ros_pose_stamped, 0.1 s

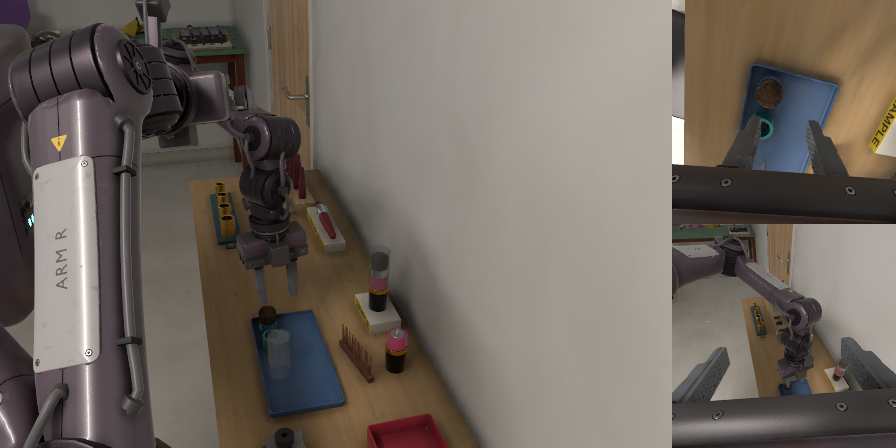R 318 42 492, 16 92 -37, 98 -13 12, 110. L 405 244 90, 5 -2 -100, 96 28 5, 44. Base. Camera 385 -673 718, 12 87 -47, 99 -13 0
right_pose: {position: {x: 0.3182, y: 0.0418, z: 0.4925}, orientation: {x: -0.598, y: -0.571, z: -0.454, w: 0.333}}
right_gripper: {position: 0.1100}
left_pose: {position: {x: 0.4046, y: 0.2442, z: 0.0901}, orientation: {x: 0.601, y: 0.799, z: 0.009, w: 0.027}}
left_gripper: {position: 0.0438}
base: {forward: 0.0000, left: 0.0000, turn_left: 0.000}

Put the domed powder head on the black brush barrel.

right_pose: {position: {x: 0.3180, y: 0.0418, z: 0.4925}, orientation: {x: -0.598, y: -0.571, z: -0.454, w: 0.333}}
left_pose: {position: {x: 0.3865, y: 0.2546, z: 0.0799}, orientation: {x: 0.410, y: 0.912, z: 0.003, w: 0.002}}
